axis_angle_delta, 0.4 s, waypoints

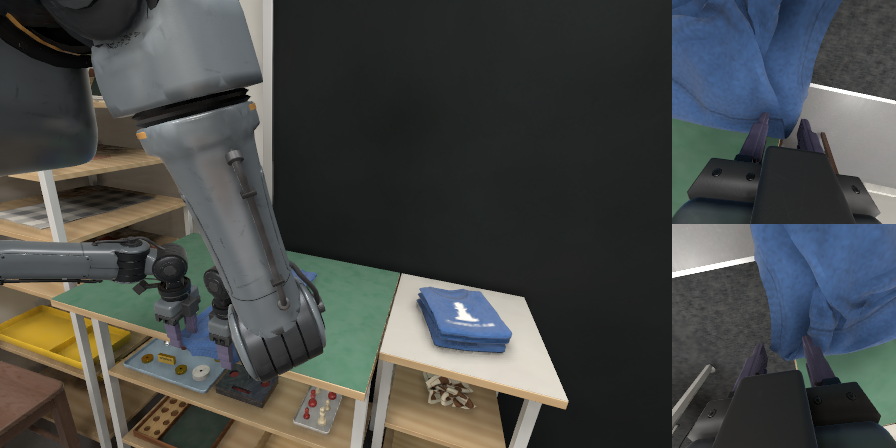R 370 -78 17, 9 0 -100, 100 0 9, 52. L 384 76 14, 9 0 -100, -100 1 -9, 42. Base. Camera -174 -457 571, 91 26 -33, 30 -95 7

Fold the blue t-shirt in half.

right position: 0.6 -0.1 0.1; gripper: 2.6
left position: 0.4 0.0 -0.1; rotation: -0.14 -0.85 -0.51 0.1; gripper: 2.1
base: 0.0 0.0 0.0
